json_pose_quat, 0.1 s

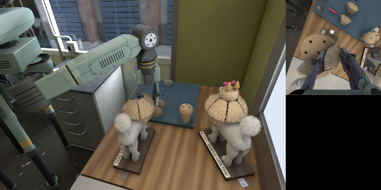R 696 -189 210, -1 0 -100, 99 13 -1, 45. Base. Camera 664 -747 631, 2 82 -57, 100 -7 -7
{"arm": {"position": [0.696, -0.189, 0.210], "rotation": [0.002, -0.658, -0.753, 0.002], "gripper": 0.045}, "base": [0.000, 0.000, 0.000]}

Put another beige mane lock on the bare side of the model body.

{"arm": {"position": [0.696, -0.189, 0.220]}}
